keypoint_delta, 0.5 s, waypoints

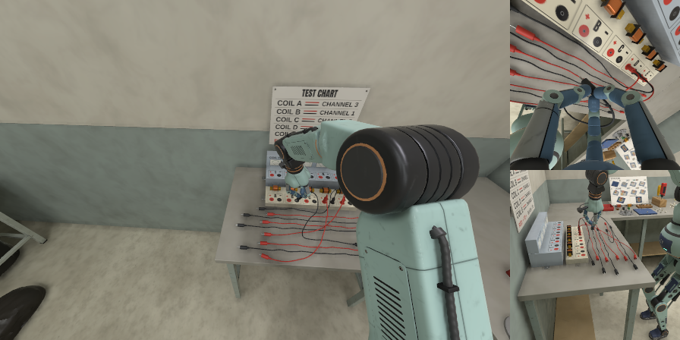R 194 537 465, 33 94 2, 94 -34 3, 4, tips 0 -15 146, 7 3 143, -7 2 143. Base. Camera 691, 0 66 75, 100 0 0

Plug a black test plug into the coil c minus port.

R542553546593452513576441515t500500500i489498494m510499495 B500500500
